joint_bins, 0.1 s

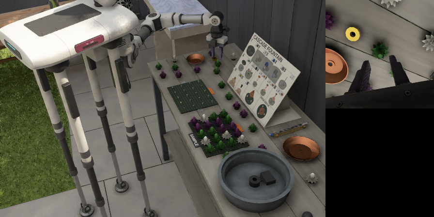R joints -32 94 85 93 85 95 103, 762 -142 895, -1 0 -100, 26 -97 0, 38. Torso joints 574. Base. Camera -568 -1480 1959, 45 66 -60, 78 -62 -10

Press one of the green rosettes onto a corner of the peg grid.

128 128 128 128 128 128 128 88 128 128 128 128
